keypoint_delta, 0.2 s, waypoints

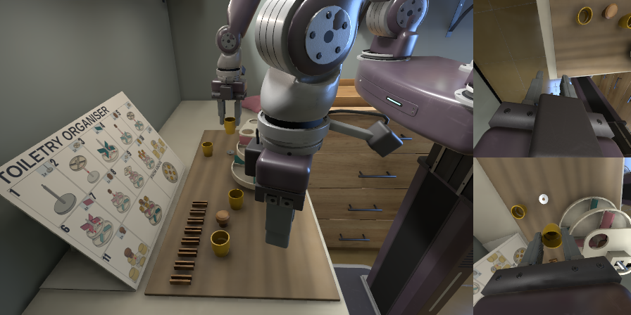R -26 282 678, -1 100 0, 98 1 -20, 38. L 54 238 219, 0 100 0, 34 0 94, 36. Base. Camera 449, -1 52 85, 100 2 0

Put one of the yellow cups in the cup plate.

R517453492513500496495499505 L500500500500500500500500500 B500500500
